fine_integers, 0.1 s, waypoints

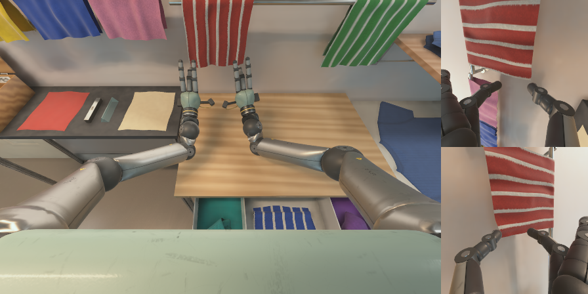R 747 -70 1035, 86 25 45, -47 0 88, 45, tips 0 -32 145, 23 103 129, 0 30 147, -23 102 129. L 742 119 1025, 92 -1 39, 39 0 -92, 44, tips 0 32 145, 23 -102 129, 0 -30 147, -23 -102 129. Base. Head 0 57. Camera 125 0 1451, 54 0 -84, 0 -100 0
74688,-6997,103455,6740,10330,15235,4455,0,-3199,14539,2303,10259,12902,0,3026,14684,-2303,10233,12949,74189,11850,102531,-8998,9176,-13834,4440,0,3186,14496,2303,-10243,12892,0,-3024,14668,-2303,-10241,12894,0,0,0,15,10016

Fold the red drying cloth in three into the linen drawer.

77436,-7147,103093,6856,10428,15201,4384,0,-3122,14532,2303,10279,12916,0,3033,14679,-2303,10181,12996,76642,11551,102227,-9282,9177,-13684,4441,0,3180,14488,2303,-10301,12858,0,-3031,14662,-2303,-10299,12860,-12,-4,2,14,9999
